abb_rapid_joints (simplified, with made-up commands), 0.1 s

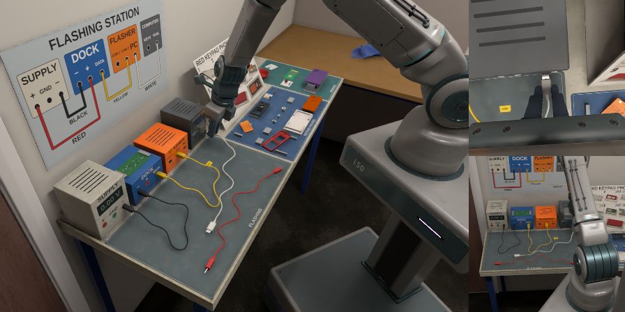R joints 44 53 -16 104 50 17 -46, 367 -455 47, 14 -17 -98, -81 -59 -1, 14. Torso joints 508. Base. Camera 720 322 666, -37 -67 -64, -89 45 5
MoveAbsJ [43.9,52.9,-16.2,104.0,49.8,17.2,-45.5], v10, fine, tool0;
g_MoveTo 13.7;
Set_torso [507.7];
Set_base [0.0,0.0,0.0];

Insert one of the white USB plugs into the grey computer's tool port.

MoveAbsJ [42.6,54.0,-18.4,101.9,48.4,20.2,-43.8], v100, fine, tool0;
g_MoveTo 0.0;
